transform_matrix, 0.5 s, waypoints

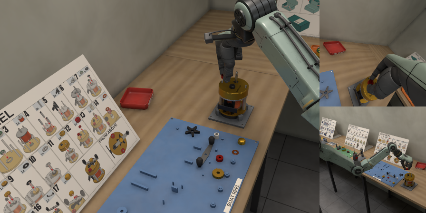R 800 -23 163, 2 -1 -100, 92 -39 3, 6, tips 20 38 148, 22 72 150, 8 54 76, -13 52 67. Base. Camera 185 474 635, 73 -33 -60, -47 -88 -8
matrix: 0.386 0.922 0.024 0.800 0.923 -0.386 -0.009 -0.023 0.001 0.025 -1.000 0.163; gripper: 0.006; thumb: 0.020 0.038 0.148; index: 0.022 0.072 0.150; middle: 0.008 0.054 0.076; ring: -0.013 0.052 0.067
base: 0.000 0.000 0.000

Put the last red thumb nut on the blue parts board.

matrix: 0.566 0.825 0.016 0.715 0.825 -0.566 -0.011 0.024 0.000 0.020 -1.000 0.094; gripper: 0.000; thumb: 0.020 0.045 0.146; index: 0.022 0.065 0.148; ring: -0.013 0.051 0.068
